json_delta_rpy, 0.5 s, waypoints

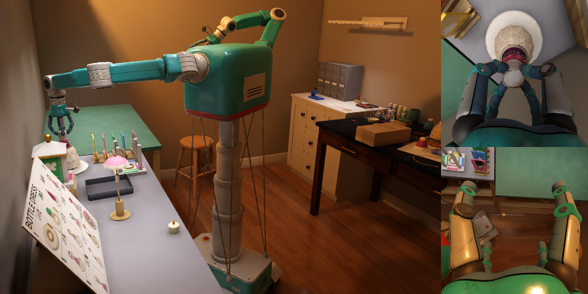R 310 -188 464, 49 48 -73, 35 -87 -34, 126, tips 0 -73 123, 72 0 123, 0 72 123, -72 0 123. L 513 544 180, 0 0 -100, -91 41 0, 27, tips 0 19 122, 20 0 122, 0 -21 123, -20 0 122. Base. Camera -896 1397 664, 53 -78 -34, -83 -56 1

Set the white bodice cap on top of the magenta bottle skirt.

{"right": {"position": {"x": 0.4, "y": 0.4, "z": -0.1}}, "left": {"position": {"x": 0.0, "y": 0.2, "z": -2.6}, "rotation": {"roll": 0.0, "pitch": 0.0, "yaw": -62.1}, "grip": 0.10, "thumb": {"thumb_x": 0.0, "thumb_y": -26.0, "thumb_z": -16.9}, "index": {"index_x": -35.0, "index_y": 0.0, "index_z": -24.9}, "middle": {"middle_x": 1.0, "middle_y": 36.0, "middle_z": -25.9}, "ring": {"ring_x": 34.0, "ring_y": 0.0, "ring_z": -23.0}}}
